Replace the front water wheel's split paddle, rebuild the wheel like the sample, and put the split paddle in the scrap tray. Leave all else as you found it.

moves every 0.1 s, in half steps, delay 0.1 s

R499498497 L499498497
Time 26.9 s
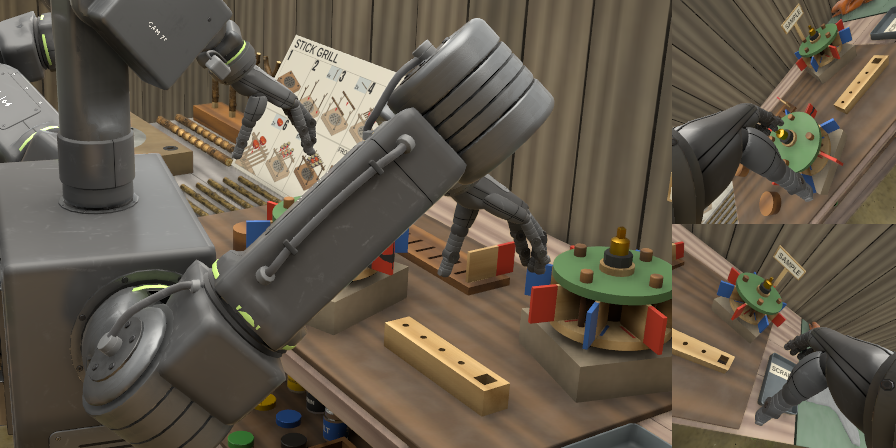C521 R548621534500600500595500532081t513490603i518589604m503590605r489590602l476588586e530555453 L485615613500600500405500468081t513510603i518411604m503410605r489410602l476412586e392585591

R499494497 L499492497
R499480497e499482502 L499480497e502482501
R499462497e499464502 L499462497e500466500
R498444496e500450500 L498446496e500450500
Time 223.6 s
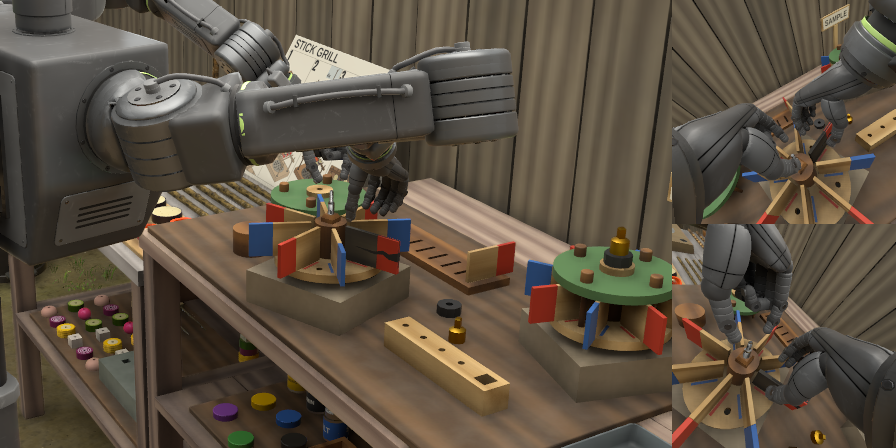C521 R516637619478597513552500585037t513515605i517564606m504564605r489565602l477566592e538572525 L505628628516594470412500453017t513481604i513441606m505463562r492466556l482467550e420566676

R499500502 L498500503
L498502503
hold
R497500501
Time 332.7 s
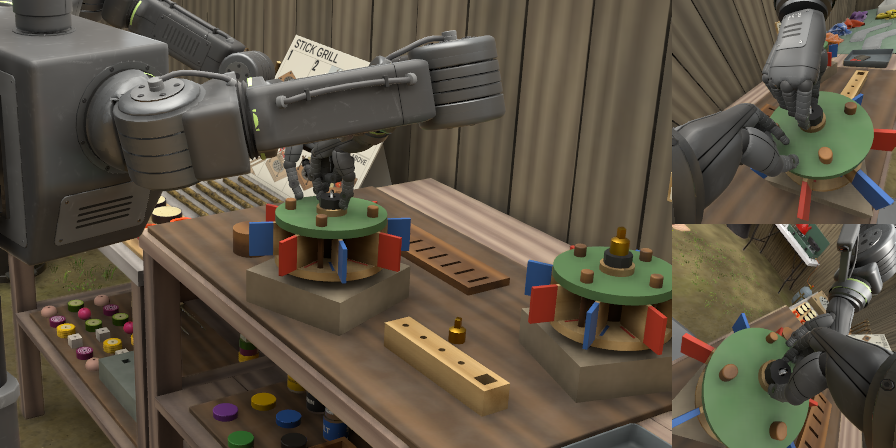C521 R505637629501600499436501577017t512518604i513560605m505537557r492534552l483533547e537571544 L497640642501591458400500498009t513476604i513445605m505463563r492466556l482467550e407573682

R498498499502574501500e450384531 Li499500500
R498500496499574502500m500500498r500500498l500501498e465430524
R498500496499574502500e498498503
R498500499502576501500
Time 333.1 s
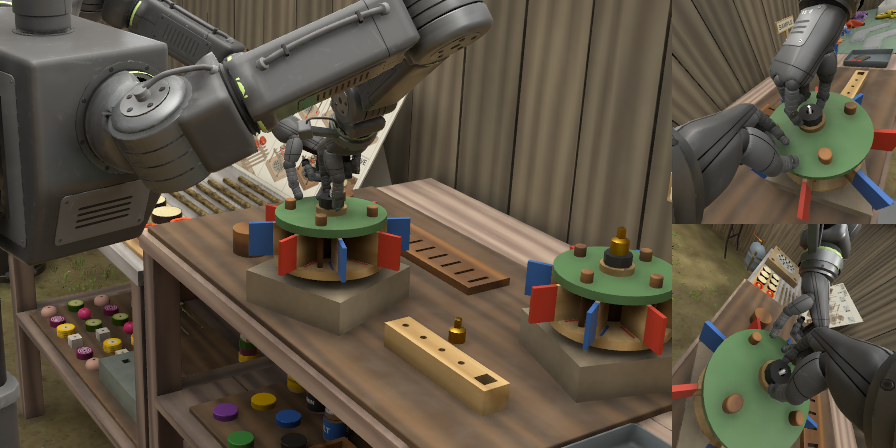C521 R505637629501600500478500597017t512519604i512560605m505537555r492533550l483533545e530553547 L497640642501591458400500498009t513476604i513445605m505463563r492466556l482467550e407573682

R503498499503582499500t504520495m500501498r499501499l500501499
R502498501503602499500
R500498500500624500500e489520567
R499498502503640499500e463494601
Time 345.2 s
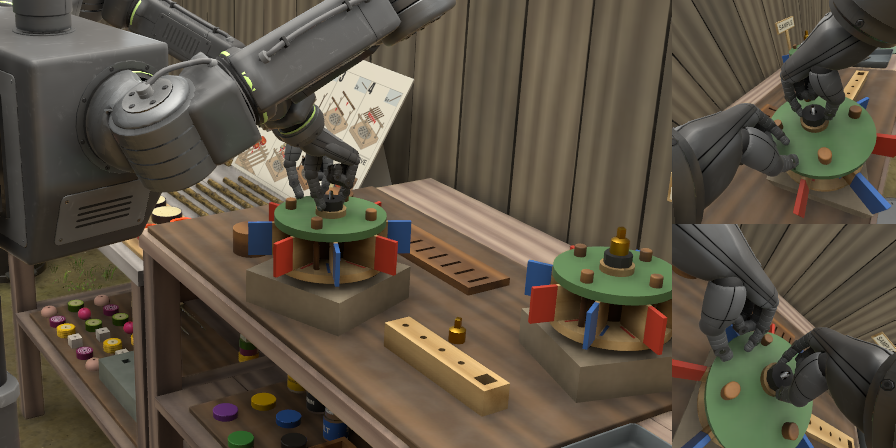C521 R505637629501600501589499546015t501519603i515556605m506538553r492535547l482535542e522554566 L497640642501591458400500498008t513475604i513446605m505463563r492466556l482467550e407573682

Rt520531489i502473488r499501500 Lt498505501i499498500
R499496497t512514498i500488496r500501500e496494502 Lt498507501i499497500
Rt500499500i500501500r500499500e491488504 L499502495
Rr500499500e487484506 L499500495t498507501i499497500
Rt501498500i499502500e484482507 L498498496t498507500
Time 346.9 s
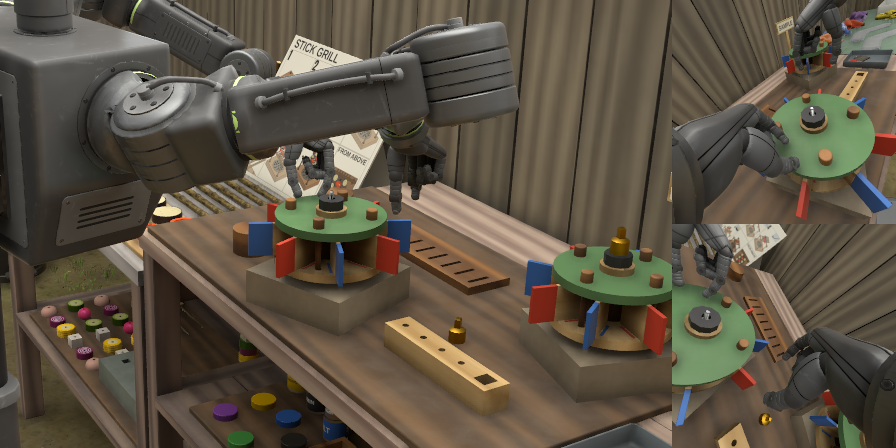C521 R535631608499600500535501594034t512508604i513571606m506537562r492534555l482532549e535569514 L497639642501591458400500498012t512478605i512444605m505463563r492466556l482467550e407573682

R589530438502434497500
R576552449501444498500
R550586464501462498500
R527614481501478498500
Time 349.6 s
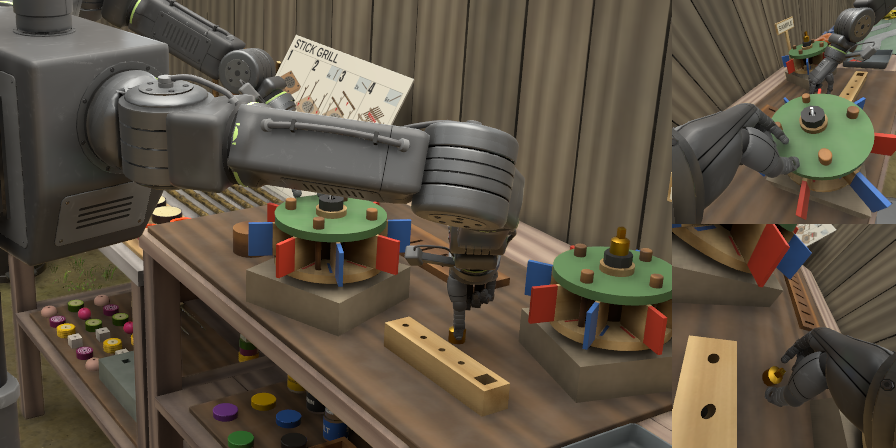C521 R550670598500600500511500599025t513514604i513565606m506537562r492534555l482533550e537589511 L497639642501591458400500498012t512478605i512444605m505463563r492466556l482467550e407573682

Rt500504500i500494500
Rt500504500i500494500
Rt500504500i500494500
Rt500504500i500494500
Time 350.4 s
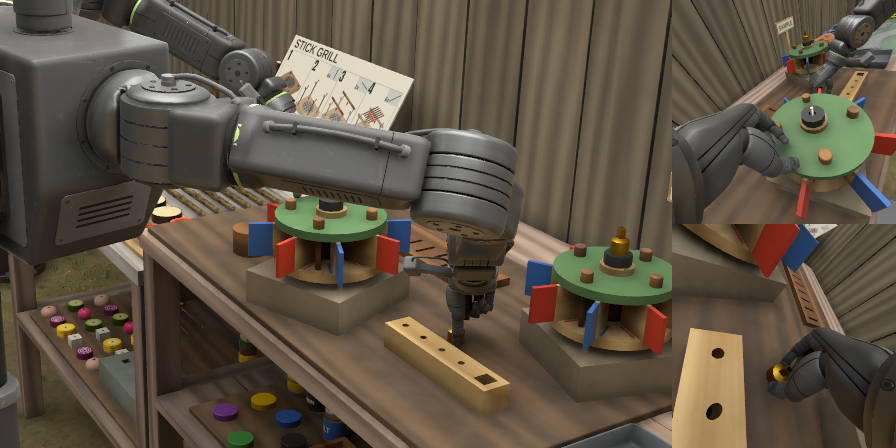C521 R550673598500600500512500599012t513521605i513553606m506537562r492534555l482533550e537591512 L497639642501591458400500498012t512478605i512444605m505463563r492466556l482467550e407573682

Rt501516495i502486494m500500497l500500498
Ri502486495r500500497l501500498
R497496501m500500497l501500498
R497492501i502486495r500500498l501501498
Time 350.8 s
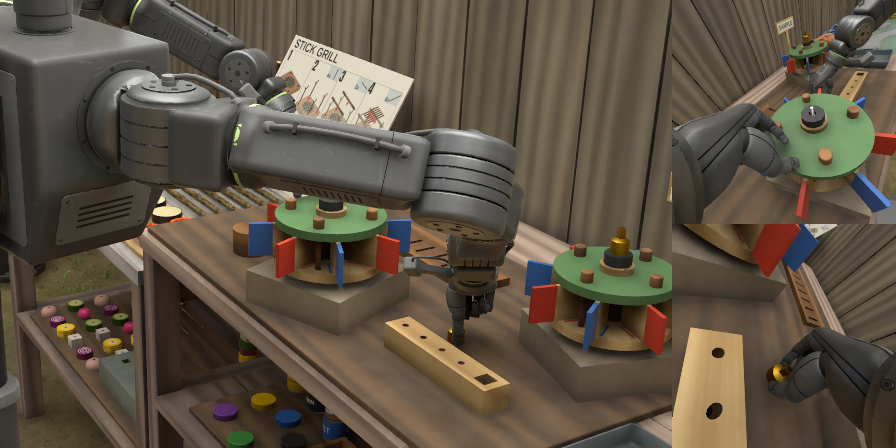C521 R550673598500600500512500599010t513522604i513552605m506537560r492534553l482533548e537591512 L497639642501591458400500498012t512478605i512444605m505463563r492466556l482467550e407573682

R497484501m500500497r500500498l500500498
R498470499
R498458499m500500497r500500498l500500498
R498464499
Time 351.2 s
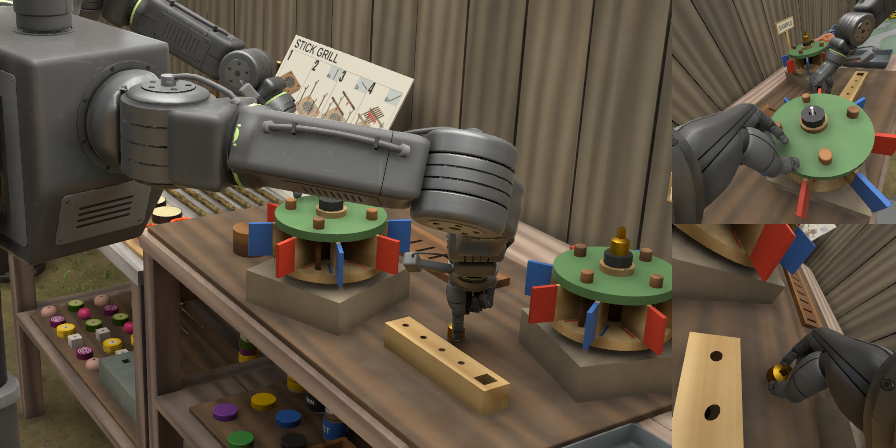C521 R550671598500600500512500599010t513522604i513552605m506537557r492534551l482533546e536590511 L497639642501591458400500498012t512478605i512444605m505463563r492466556l482467550e407573682

Rm500500498r500500498l500501498
Rm500500498r500501498
hold
hold
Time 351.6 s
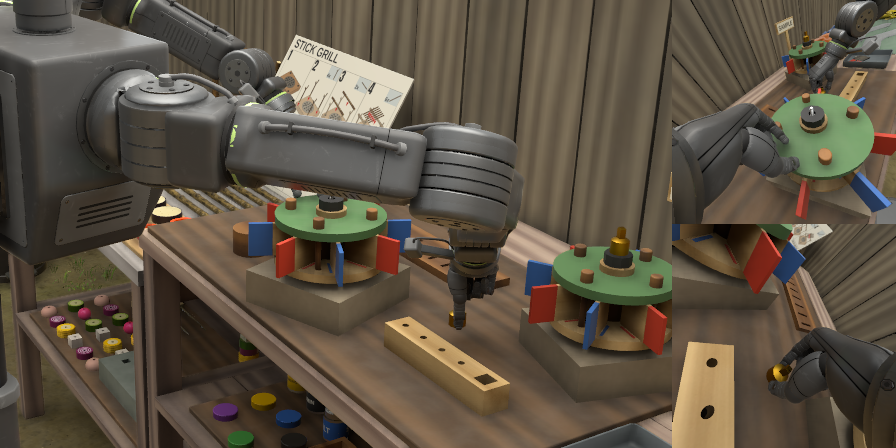C521 R550667598500600500512500599010t513522604i513552605m506537554r492534548l482534544e536589509 L497639642501591458400500498012t512478605i512444605m505463563r492466556l482467550e407573682

R497448501
R497400501m500501499r499501499l500501499 L499498497
R497360501
R496354500500498500500e489454475 L498498496
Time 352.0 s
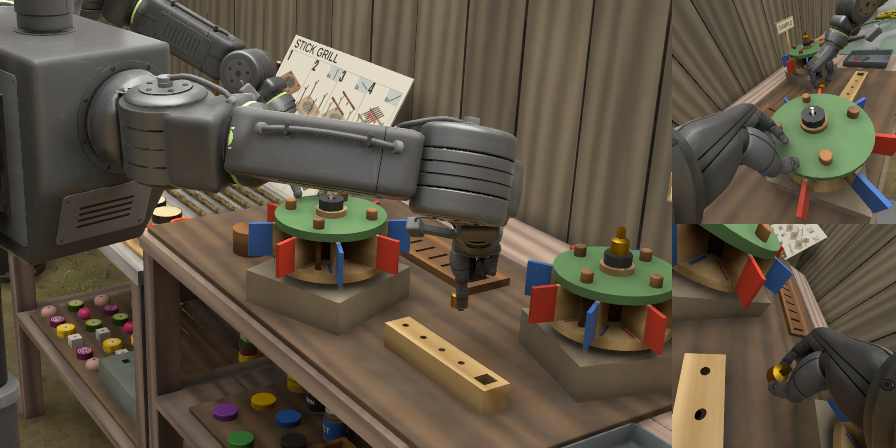C521 R550654598500600500512500599011t513522604i513552605m506538553r491535547l482535543e535585506 L497639642501591458400500498012t512478605i512444605m505463563r492466556l482467550e407573682

R492354502499494502500
R483360509499488502500
R453386530499484502500
R421420554500480500500
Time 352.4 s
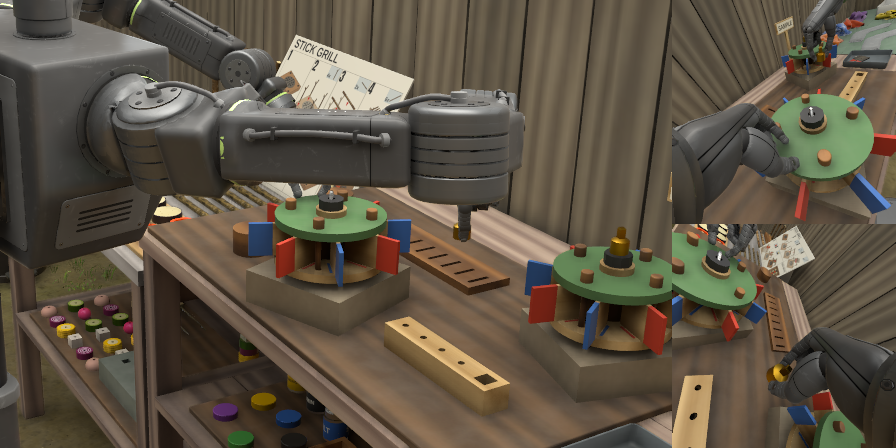C521 R547630600500600500506500600011t513522604i513552605m506538553r491535547l482535543e534578504 L497639641501591458400500498012t512478605i512444605m505463563r492466556l482467550e407573682

R395458571500478500500
R382484580500478500500e519470580
R379498583500480500500e517470591
R379504583500482500500e513472602
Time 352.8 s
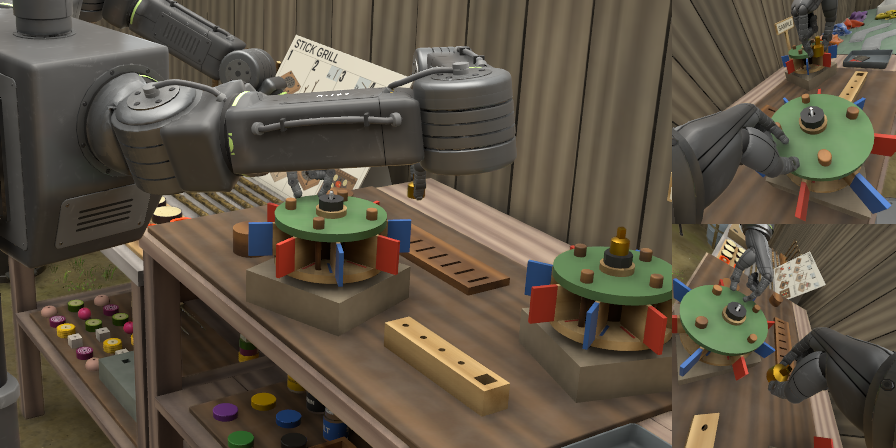C521 R531625611500600500495500600011t513522604i513552605m506538553r491535547l482535543e536574512 L497639642501591458400500498012t512478605i512444605m505463563r492466556l482467550e407573682

R384506577500482500500e508480602
R393504570502484501500e502484596
R413504556502486501500
R435508541502490501500
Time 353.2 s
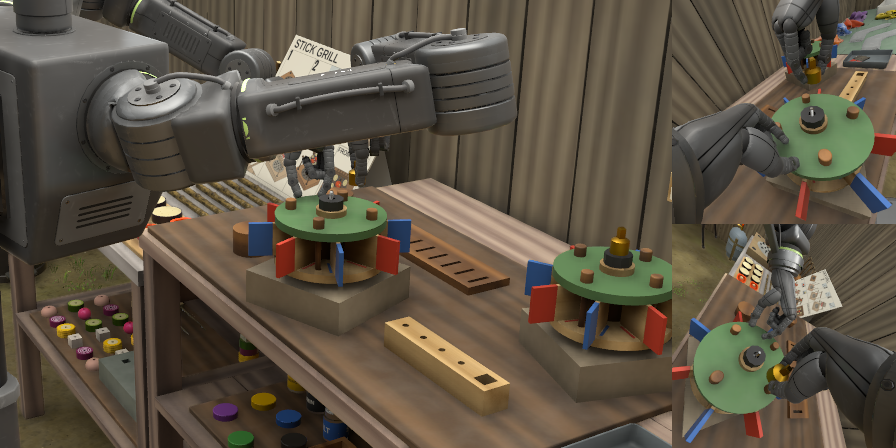C521 R512626624501600499485501599011t513522604i513552605m506538553r491535547l482535543e537570529 L497639642501591458400500498012t512478605i512444605m505463563r492466556l482467550e407573682

R461514524
R480518511502496501500
R492514502
hold
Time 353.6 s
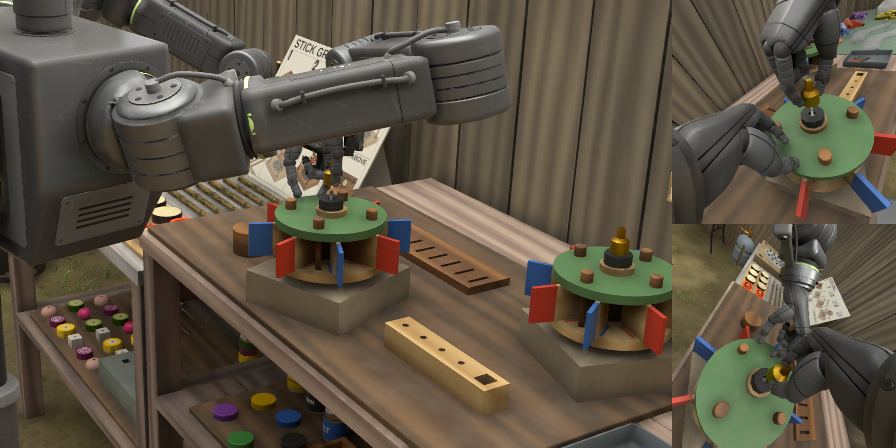C521 R505628629500600500481500598011t513522604i513552605m506538553r491535547l482535543e537570537 L497639642501591458400500498012t512478605i512444605m505463563r492466556l482467550e407573682

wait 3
R498500499
hold
R498504499
R499506497
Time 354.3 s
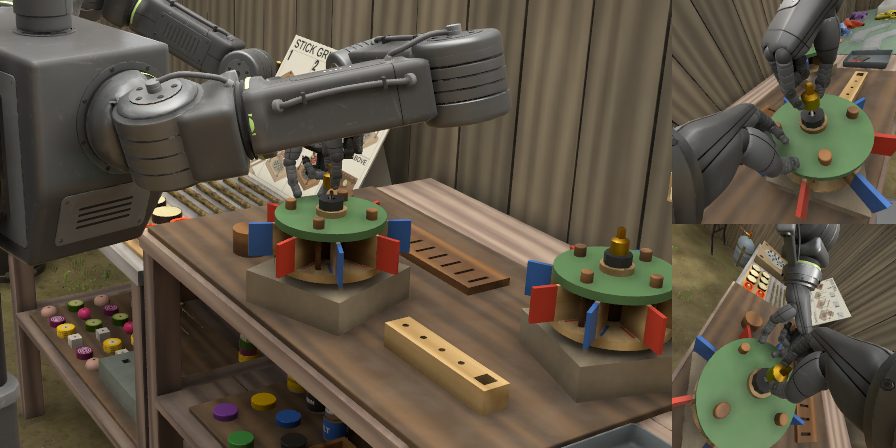C521 R505629629500600500481500598011t513522604i513552605m506538553r491535547l482535543e537570538 L497639642501591458400500498012t512478605i512444605m505463563r492466556l482467550e407573682

R499508497
R498508499
R498506499
R498506499
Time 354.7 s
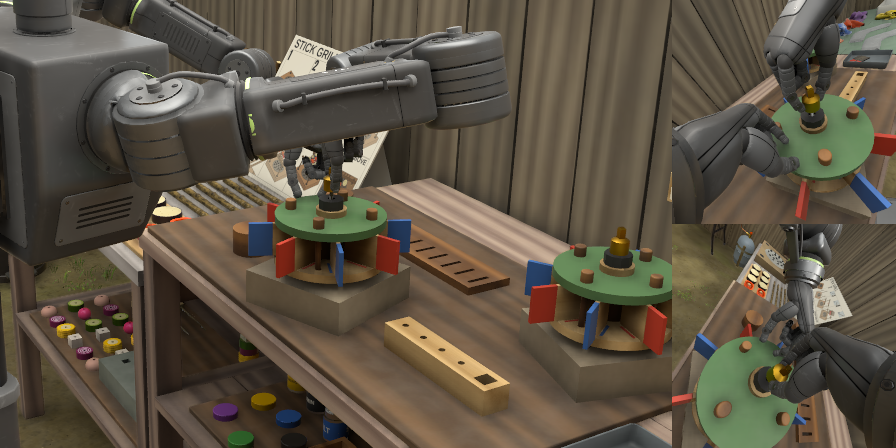C521 R506631629500600500481500598011t513522604i513552605m506538553r491535547l482535543e537571538 L497639642501591458400500498012t512478605i512444605m505463563r492466556l482467550e407573682

hold
R497502498
hold
R497500498
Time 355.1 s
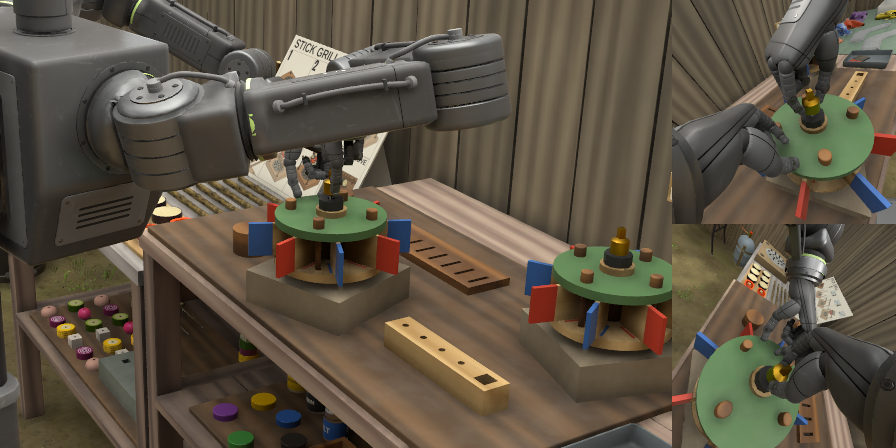C521 R505632629500600500481500598011t513522604i513552605m506538553r491535547l482535543e537572538 L497639642501591458400500498012t512478605i512444605m505463563r492466556l482467550e407573682

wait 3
Rt502515496r500501500
R499500497
hold
hold
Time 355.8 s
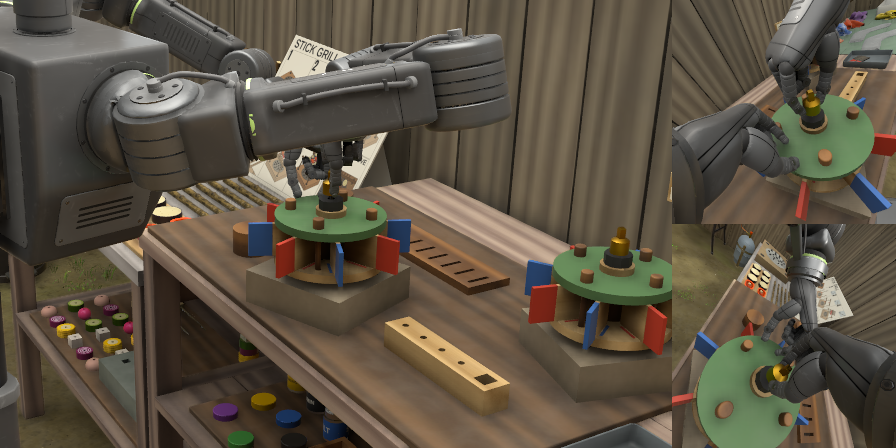C521 R505632629500600500481500598011t513522604i513552605m506538553r491536547l482535543e537572538 L497639642501591458400500498012t512478605i512444605m505463563r492466556l482467550e407573682

R499504497
R499508497500506500500
R499508497500532500500
R499504497498564499500
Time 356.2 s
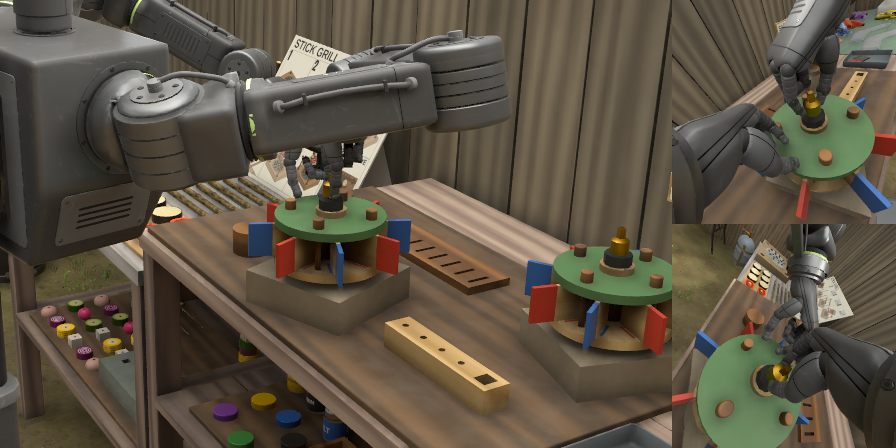C521 R506633629500600500482500598011t514522604i513552605m506538553r491536547l482535543e538572538 L497639642501591458400500498012t512478605i512444605m505463563r492466556l482467550e407573682

R499504497498586499500
R499502497500596500500e493496544
R499502497501598498500
R499502497501600498500e475464576
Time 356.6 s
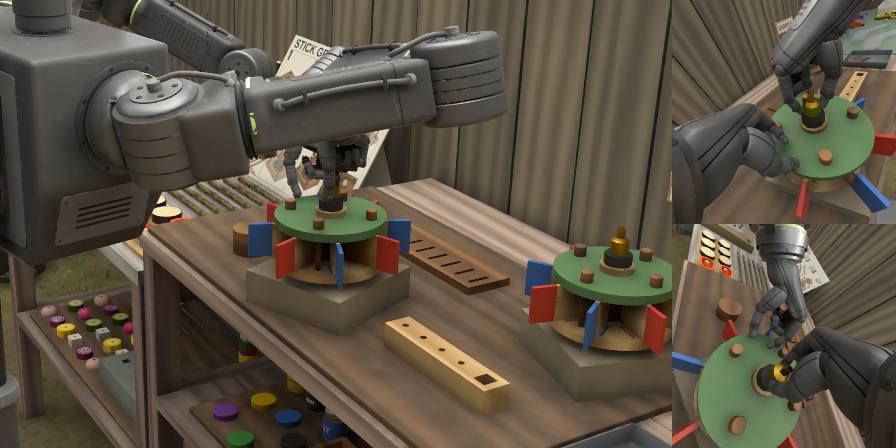C521 R506633628500600499524501597010t513522604i513552605m506538553r491536547l482535543e537571542 L497639642501591458400500498012t512478605i512444605m505463563r492466556l482467550e407573682

R498504496501598498500e459434587
R499502497501594498500e443410592
R499496497499566497500e449424568
R499492497499536497500e465448537
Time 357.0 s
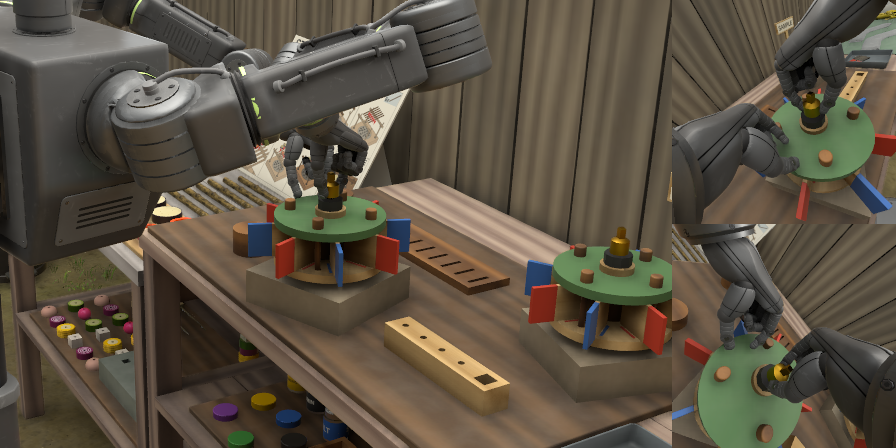C521 R506633628499600500573500568010t513522604i513552605m506538553r491536547l482535543e531562555 L497639642501591458400500498012t512478605i512444605m505463563r492466556l482467550e407573682

R502492497e483474513
Re494488503
hold
hold
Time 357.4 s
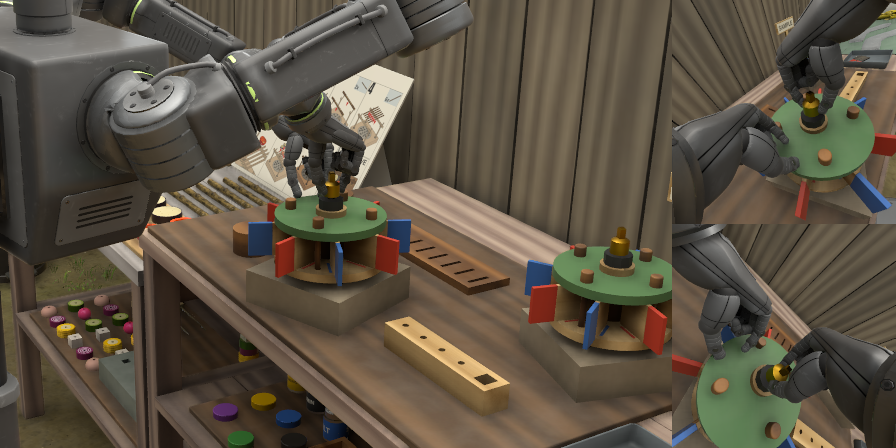C521 R506632628500600500583500556011t514522604i513552605m506538553r491536547l482535543e527556559 L497639642501591458400500498012t512478605i512444605m505463563r492466556l482467550e407573682

hold
R497494498t501511497i502489496e496492500 L498502499
R497492498t500504499i500496499e493486500 L498506499
Rt500499500i500501500e493486500 L499508497
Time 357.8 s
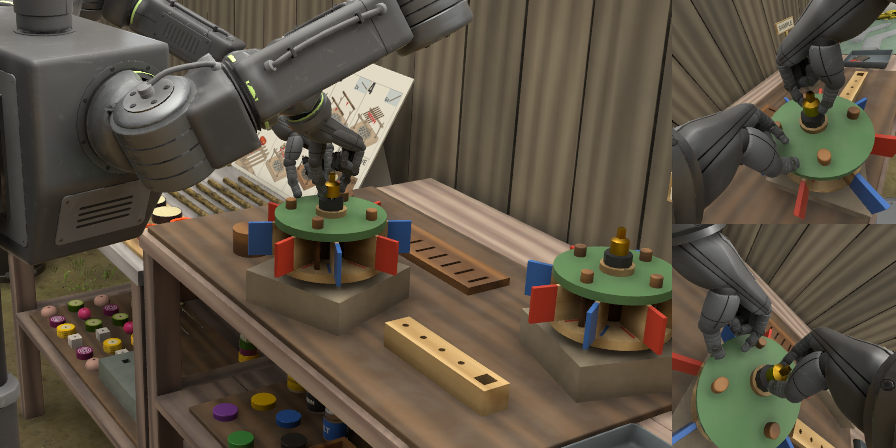C521 R506632628500600500583500556011t514522604i513552605m506538553r491536547l482535543e527555559 L497639642501591458400500498012t512478605i512444605m505463563r492466556l482467550e407573682

R498492499500492500500t500499500i500501500 L498508496
R499496497499454502500t500499500i500501500
R501500498499410502500t500498500i500501500e532510428 Lt500499500
R502502497499376502500t500496500i500503500
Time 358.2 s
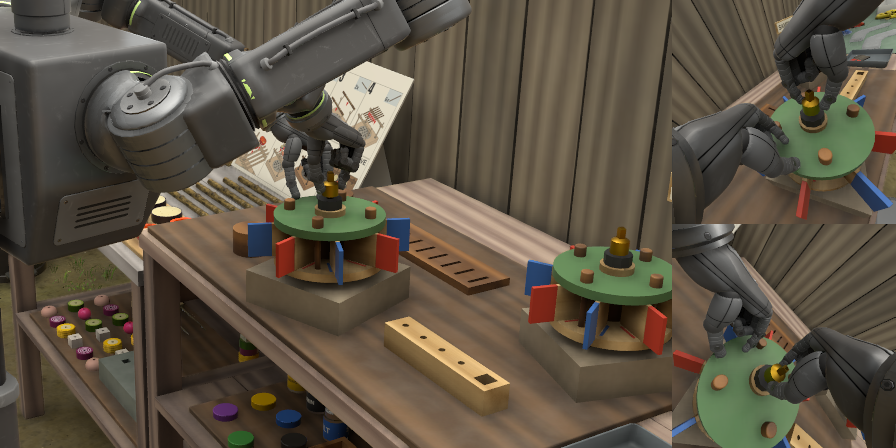C521 R505631628500600499574501567014t514520604i513555606m506538553r491536547l482535543e527554558 L497640642501591458400500498013t513479605i512444605m505463563r492466556l482467550e407573682

R501502494500366500500t500497500i500503499e526506415 Lt499498499
R500500496502374501500t500500499 Lt499497499
R501498498503388502500t500501500 Lt500496499
R502496501503400502500i500498500e520538473
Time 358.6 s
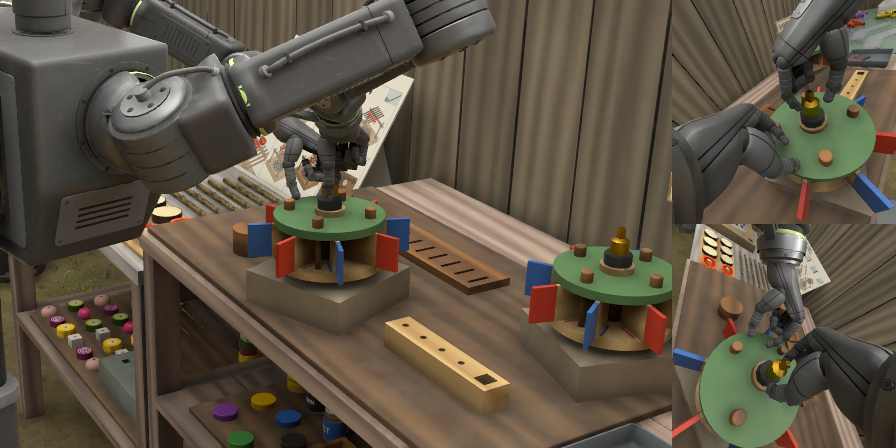C521 R506632627501600498508502600019t514518604i512559605m506538553r491536547l482535543e531555544 L497640642501591458400500498013t513480605i513445605m505463563r492466556l482467550e407573682

R502498501502402501500 Li500498501
R500498500502398501500i501497500
R499500497501386503500i501497500 Lt500501500
R498500496501374503500
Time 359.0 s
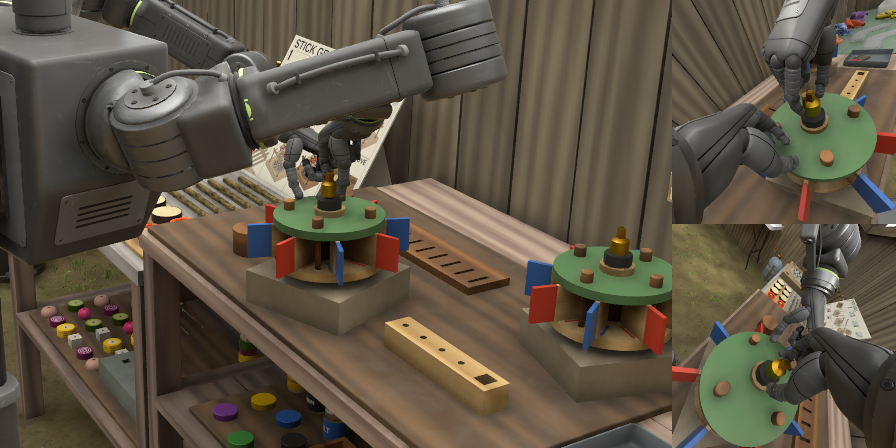C521 R506632628501600499451502587018t514518604i512559605m506538553r491536547l482535543e535564540 L497640642501591458400500498009t513476604i513446605m505463563r492466556l482467550e407573682

R496500495501364503500i501496500e499574571 Li499496501
R495500497501360503500i501495499 Lt500501501
R497498498501384503500i501494499e478522587 Li499496501
R498498499501430503500
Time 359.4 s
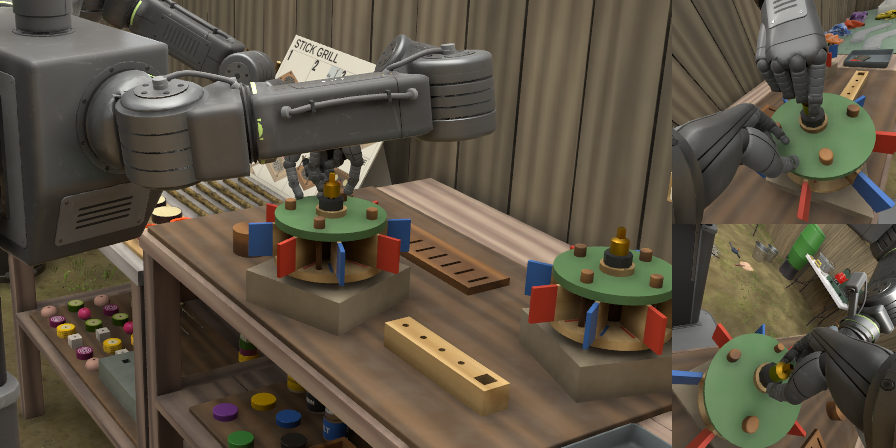C521 R506632628500600499403501526018t514518604i513558606m506538553r491536547l482535543e536578550 L497640642501591458400501498010t513476604i513444606m505463563r492466556l482467550e407573682

Ri500496499 Lt499502500i499497500
Lt499503500i499497500
R500500496501498498500
hold
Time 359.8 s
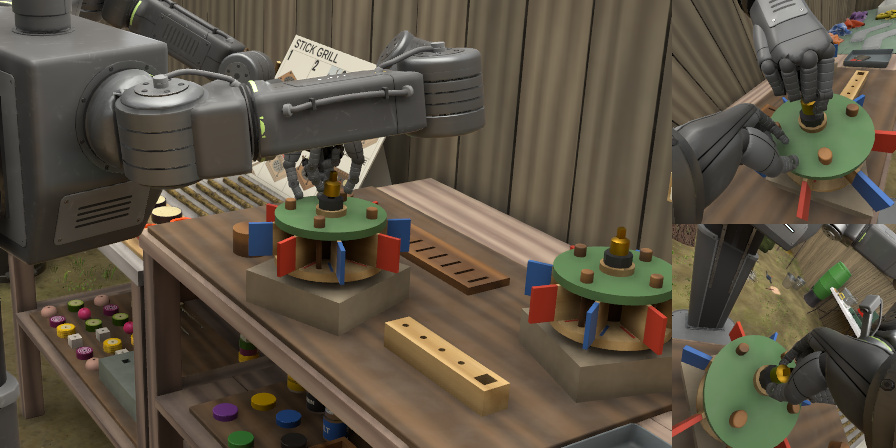C521 R506632628499600500400499506017t514518604i513556605m506538553r491536547l482535543e534579557 L497640642501591458400500498010t513476604i512444605m505463563r492466556l482467550e407573682

Lt499504501
hold
R500498500500504500500t499504500i500501500m499498510r500498508l501498507
R498498503500510500500
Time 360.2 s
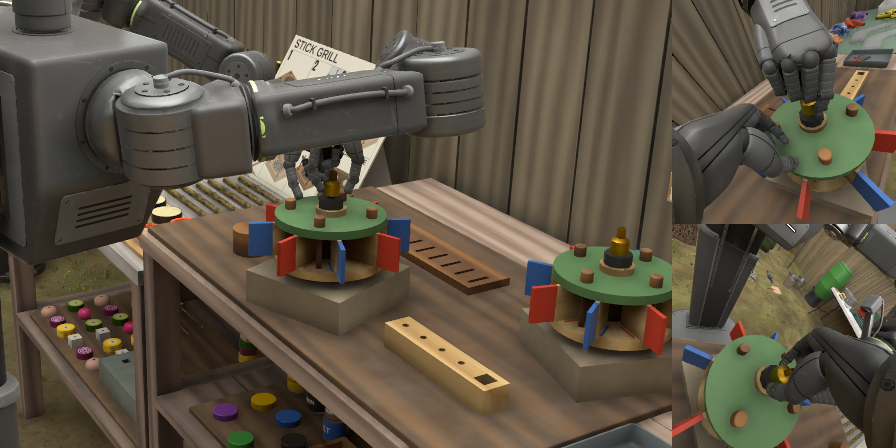C521 R506632628500600500400500505017t514518604i513556605m506538553r491536547l482535543e534579557 L497640642501591458400500498011t512477604i512443605m505463563r492466556l482467550e407573682

R496500502500512500500t499504500 Lt500504501
R496502502t500504500i500501500
Rt500504500 Lt500504501
Rt500504500
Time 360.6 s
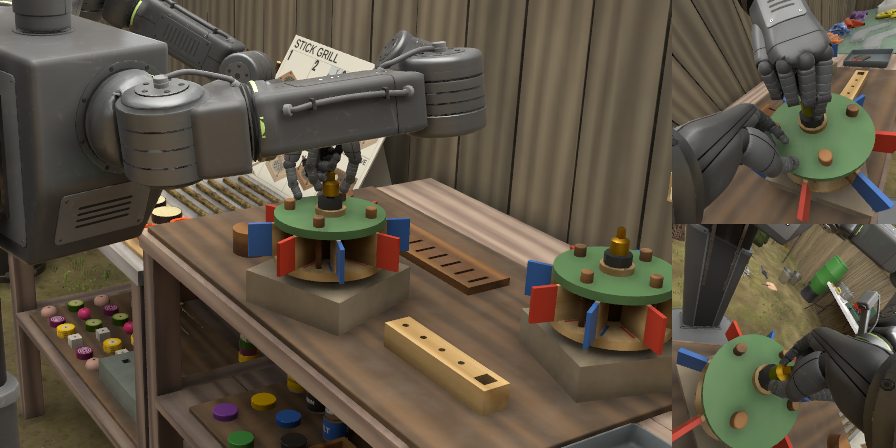C521 R505632629500600500401500511012t513523604i513559605m505536561r491534555l482533550e535579556 L497640642501591458400500498012t512477605i512443605m505463563r492466556l482467550e407573682

R499502497500526500500t500499500e506494482 Li500498500
R499504497498572499500t500506498i501493498m500501500
R499504497498614499500t501515495i502484496m500500498r500500498l500500498e515458421
R499502497501636498500t502524491i503476492m500500497
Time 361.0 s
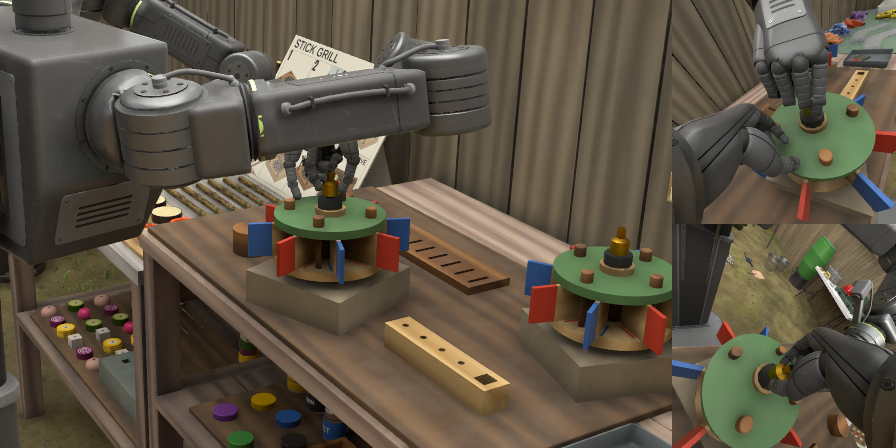C521 R505632629501600499406501533010t513525604i513558605m505537560r491534555l482533550e535578553 L497640642501591458400500498013t513478605i513443605m505463563r492466556l482467550e407573682

R499500497503632499500t502524490i503476491r500500498 Lt499502500i499500500
R499498497503614502500i504476491m500500497r500500498l501500498e480402467 Li500501500
R498498499503598502500r500500498 Li500502500
R499500497502588501500m500500497r500500498l501500498e461404512
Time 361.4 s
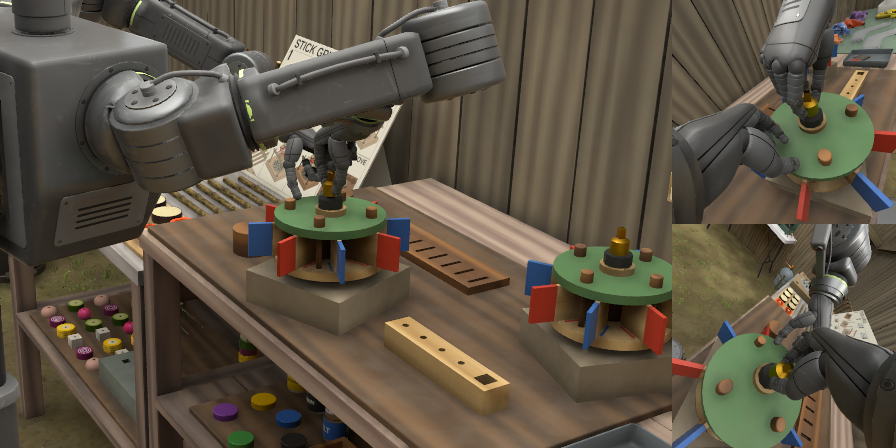C521 R505632629501600499454501589007t514527604i512556605m505537557r491534552l482533547e535565542 L497640642501591458400500498013t512478605i512442605m505463563r492466556l482467550e407573682

R498500496500586500500t501522491r500500498l500500498e481458510
R498500499502588501500e506514506 Lt500502500
R502498501503592499500m500501498r500500498l500500498 Lt499501500
R503500502503608499500
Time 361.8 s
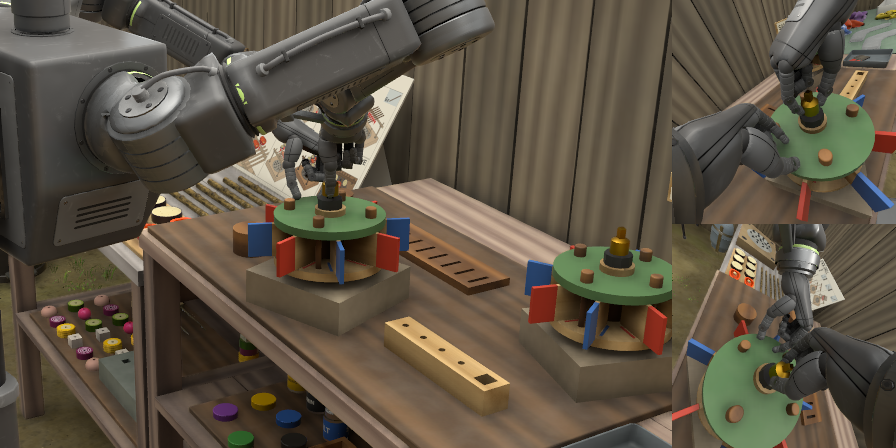C521 R505632628500600498504502600007t514527604i513557605m505537555r492534550l482533545e531554543 L497640642501591458400500498013t513479604i513444605m505463563r492466556l482467550e407573682

R502500501501626498500r500501498l500501499e484504572
R500500500501638498500e458480601
R500498500501638498500e429450616 Li500501500
R500498500501602498500e432448590
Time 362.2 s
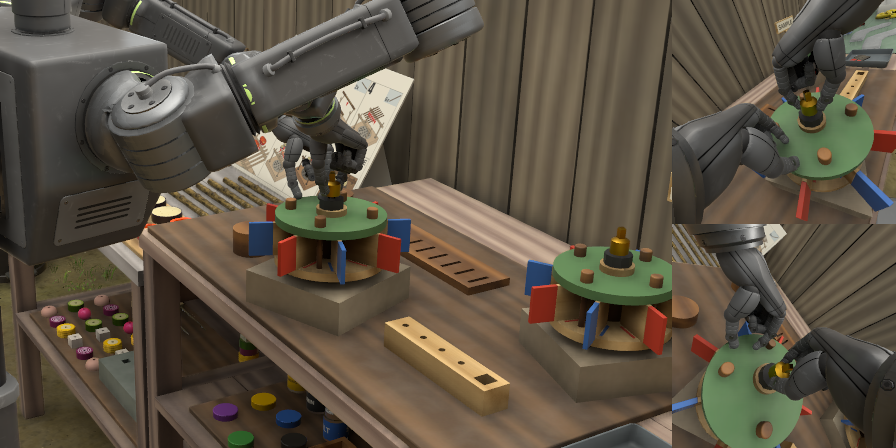C521 R505632628499600499570501572008t514527604i513556605m505538553r492535548l482534544e529556553 L497640642501591458400500498012t513478604i513443605m505463563r492466556l482467550e407573682

R501498498501556498500r500501499l500501499
Lt499502501
hold
hold
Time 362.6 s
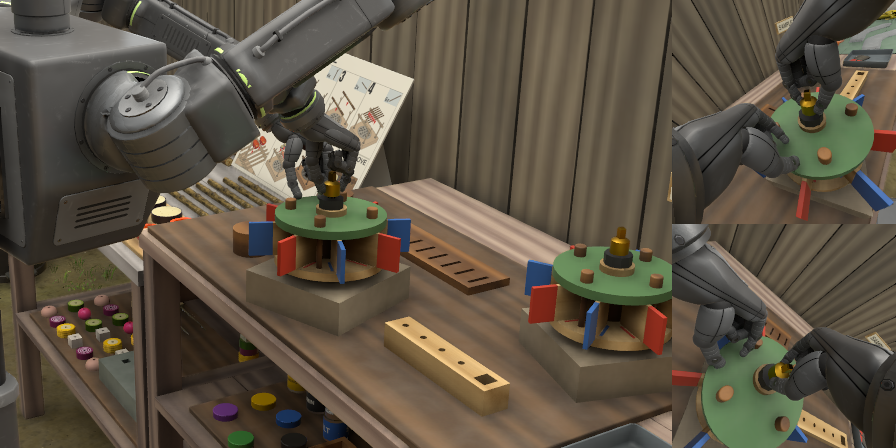C521 R505632629500600500590500544008t514526604i513555605m505538553r492536547l482535543e521549564 L497640642501591458400500498011t513477604i513444606m505463563r492466556l482467550e408573682

Lt498502501
Rt500519493i503481494
Rt500508498i501493498e497496501
R501496498t500499500i500501500 Lt498503500
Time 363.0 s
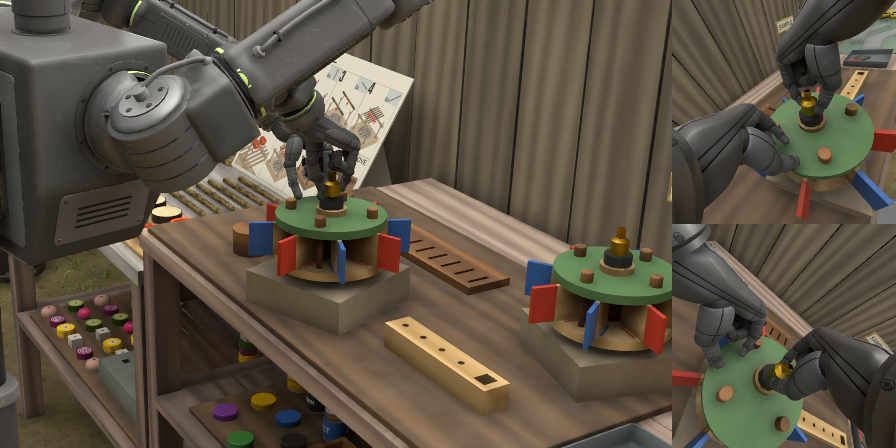C521 R505632629500600500590500544008t514526604i513556605m505538553r492536547l482535543e521549564 L497640642501591458400500498010t513477605i513444605m505463563r492466556l482467550e407573682

Rt500499500i500501500e489486503
R501498498500496500500t500499500i500502500 Lt498503500
R499498497500456500500t500499500i500502500
R499500497500408500500t500499499 Lt498502500
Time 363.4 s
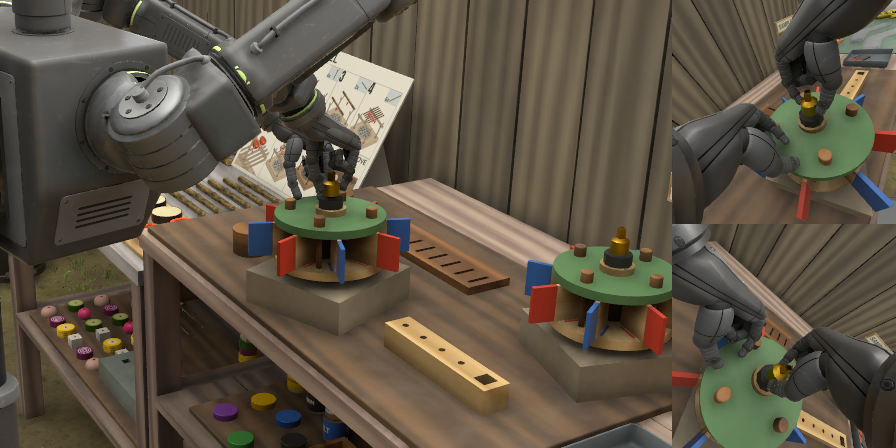C521 R505632629500600500589500546013t514522605i513557605m505538553r492536547l482535543e519547565 L497640642501591458400500498012t513478605i513444605m505463563r492466556l482467550e407573682

R500500496499372502500i500500499 Li500499500
R501500494499358502500i500499500e565548392
R500500496502368501500e557558406
R499500497502382501500t500499500m500500501r500500501l500500501e538544434 Lt498501500i499499500
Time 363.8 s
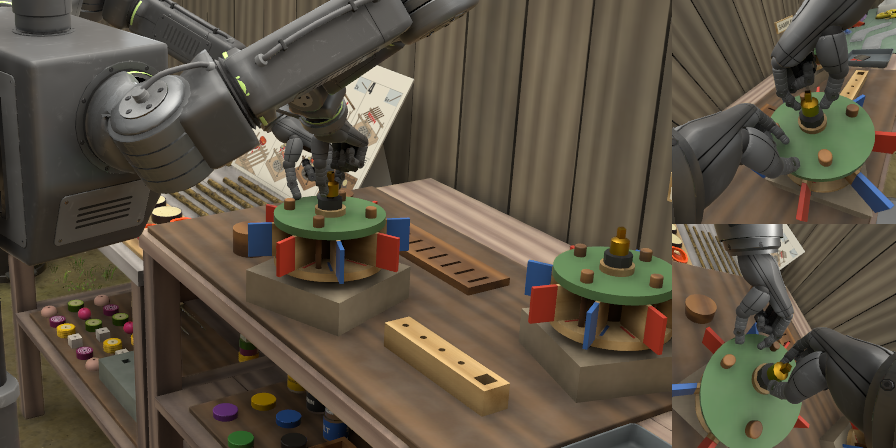C521 R505632628500600498537502593014t514521604i513558605m505538553r492536547l482535543e527550551 L497640642501591458400500498013t512479605i513444605m505463563r492466556l482467550e407573682

R500498500503394502500e526538459
R499496502503398502500e532570468 Lt498500500
R499496502503400502500e541616477
R500500500502396501500 Lt498499500
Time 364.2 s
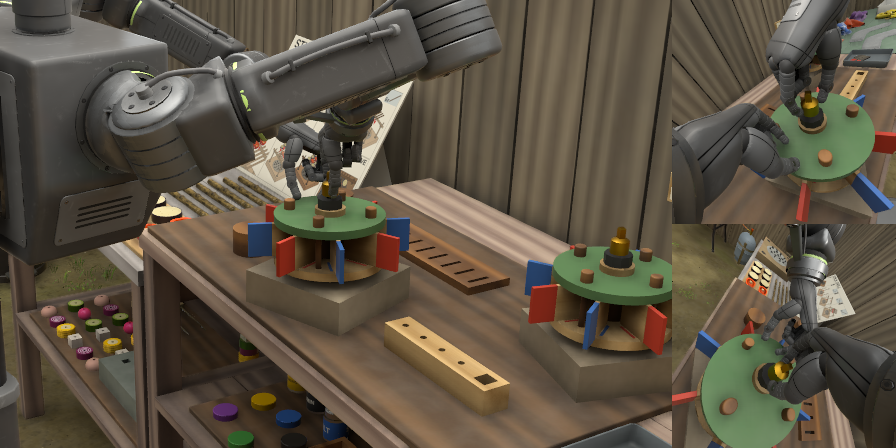C521 R505632629500600499474502597015t514521604i513559605m505538554r492536548l481535544e533558542 L497640642501591458400500498013t512479604i513444605m505463563r492466556l482467550e407573682

R502502497502382501500
R499502497501368503500
R497500498501356503500e488556585 Lt499499500
R496498500501360503500i500497499e474518601
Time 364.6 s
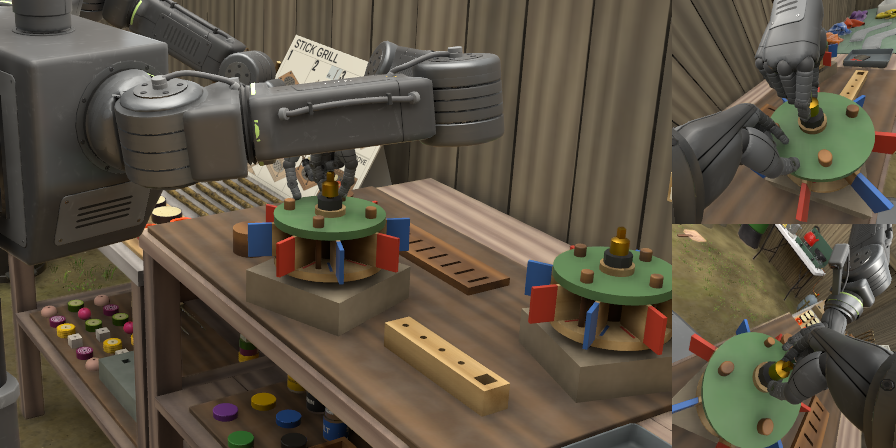C521 R506632628501600499418502557016t514521604i513560605m505538554r492536548l481535544e538578544 L497640642501591458400500498013t512479605i512444605m505463563r492466556l482467550e407573682

R496498500501400503500 Lt499498500
R498498499i501497499e484490544
R499498497500484500500
Ri501498500
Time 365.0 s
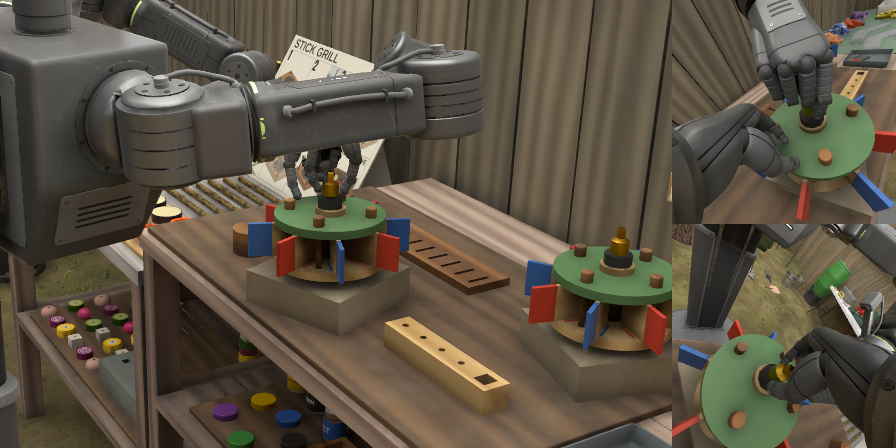C521 R505632629500600499400500506015t514521604i513558604m505538554r492536548l481535544e534580557 L497640642501591458400500498012t513478605i512443605m505463563r492466556l482467550e407573682

Ri500498500
R501500498500506500500t499501501i500503501m500499508r500498507l501498506
R498498499501532498500t499503501i499504501
R498498499501556498500
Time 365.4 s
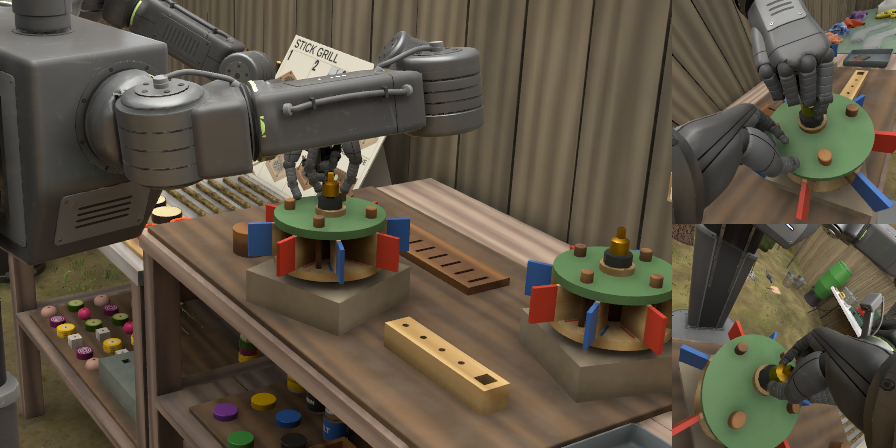C521 R505632629500600499400500507014t513521604i513558605m505536558r492534552l482534547e534579558 L497640642501591458400500498012t513478605i512443605m505463563r492466556l482467550e407573682

R497498498500552500500t499505500
Rt500505500 Lt498498499
R498502499t500501500i500498500 Li500501500
R498502499500510500500t501507498i501491499e500494496
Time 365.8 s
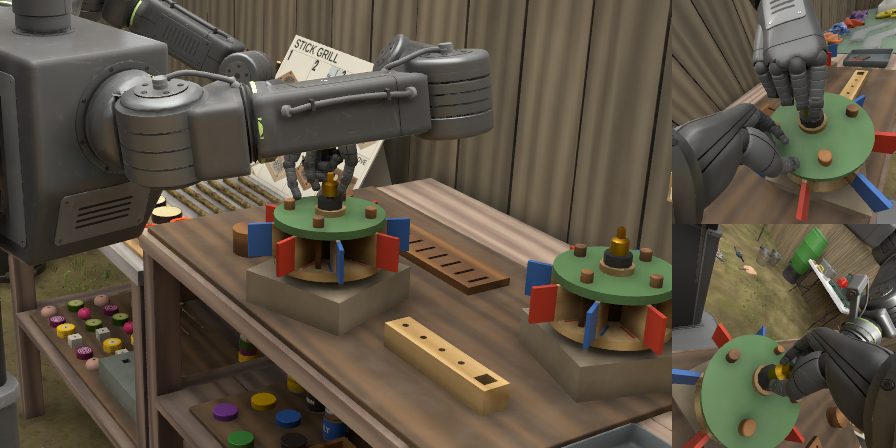C521 R505632629500600499405500532012t512524605i513561606m505536562r492534555l482533550e536578552 L497640642501591458400500498012t512478605i512444605m505463563r492466556l482467550e407573682

R498502499501544498500t502516494i502483495m500500498r500500498l500500498e505482471
R498500499501586498500t503525490i504476491m500500497e506458450 Lt499499500
R499500497501616498500t502525489i503478491r500500497 Li500499500
R499498497503626499500t503526489m500500497l501500498e484402459
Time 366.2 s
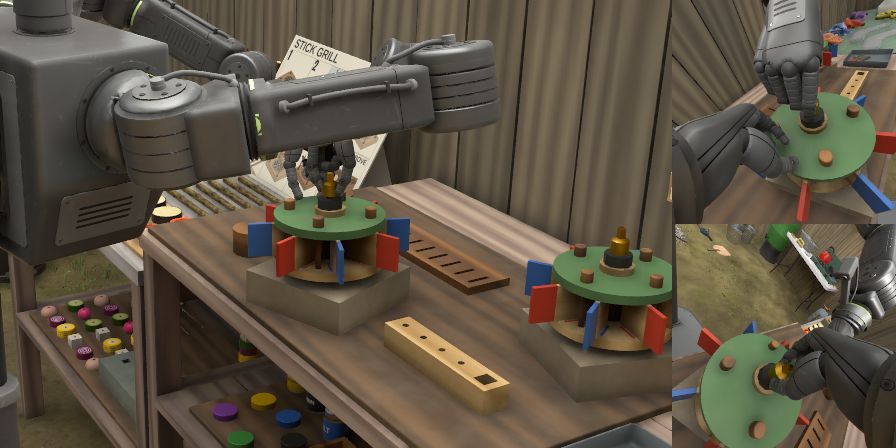C521 R505632629501600499420502560007t512526604i515555605m505537559r492534554l482533548e537575547 L497640642501591458400500498011t512477604i513445605m505463563r492466556l482467550e407573682

R498498499502616501500t504525490i502478491m500500497r500500498
R497498498502602501500r500500498l501500498e456384512
R497498498501592503500m500500497r500500498l500500498e470432515 Lt501501500
R495500497500602500500e490482517
